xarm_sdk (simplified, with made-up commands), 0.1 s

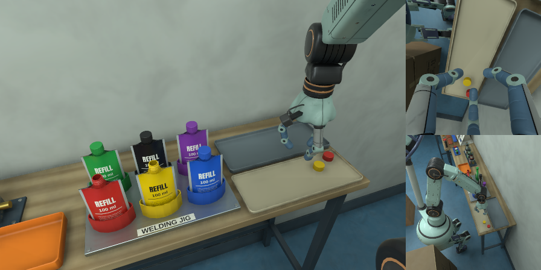R 273 -210 100, 0 1 -100, 83 -55 -1, 44, tips 0 -30 147, 26 14 146, -26 15 147. Camera 33 278 523, 63 -48 -61, -63 -78 -4
arm.set_servo_cartesian([273.0, -209.8, 99.9, -179.7, -0.5, 56.5])
arm.set_gripper_position(262)
arm.move_thumb(0.0, -30.1, 146.7)
arm.move_index(26.1, 14.4, 146.2)
arm.move_middle(-25.5, 15.2, 146.7)

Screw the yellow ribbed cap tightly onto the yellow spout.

arm.set_servo_cartesian([255.6, -250.2, 76.5, -179.8, 0.1, 80.1])
arm.set_gripper_position(264)
arm.move_index(26.7, 14.4, 146.1)
arm.move_middle(-25.5, 15.1, 146.8)
